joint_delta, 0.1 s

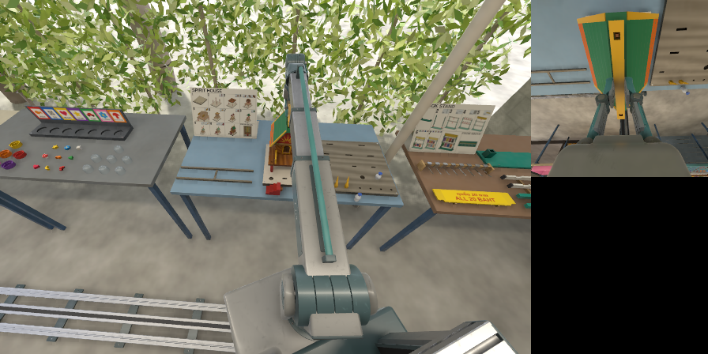R joints 19 99 168 168 0 -99 5, 790 -261 313, -1 0 -100, -42 -91 0, 15. Torso joints 707. Base. Camera 25 144 909, 58 -21 -79, -34 -94 0

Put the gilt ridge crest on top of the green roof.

R500495499499500505500485 B500500500
